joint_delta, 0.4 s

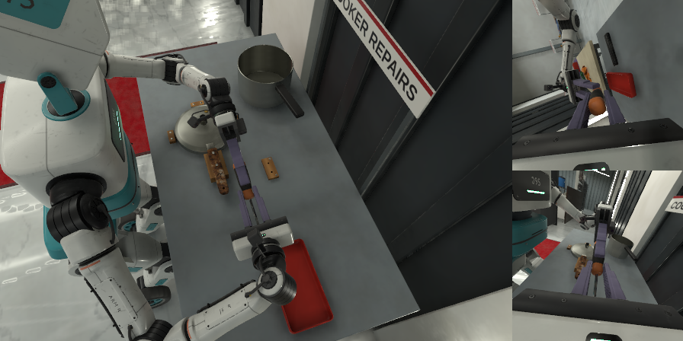R joints 21 58 2 99 -50 88 -70, 416 -240 211, 6 95 -31, 99 -2 15, 26. L joints 60 13 -57 103 -100 50 -115, 416 -204 216, 3 -94 -34, 15 34 -93, 31. Torso joints 268. Base. Camera 301 -604 971, 17 48 -86, 95 -30 2

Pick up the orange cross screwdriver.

R500500500500500500500534 L500500500500500500500488
